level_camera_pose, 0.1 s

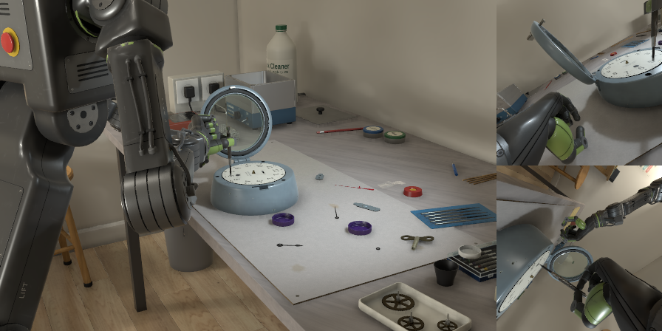R -55 390 1317, 78 7 62, -62 -1 78, 0, tips 19 36 107, 19 52 108, 7 46 63, -10 43 56, -22 42 51. L -151 528 1491, 36 93 -8, -88 31 -37, 3, tips 17 -34 107, 18 -60 107, 6 -43 74, -10 -40 66, -21 -39 59. Base. Camera 554, -1 33 94, 100 4 0
R486598579578507562438499578000t500500500i500500500m500500500r500500500l500500500 L462632623536593492412531463003t500500500i500500500m500500500r500500500l500500500 B500500500

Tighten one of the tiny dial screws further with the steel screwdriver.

R486598579562507578422499562000t501512495i504484485r500500499l501499501 Lm500500499
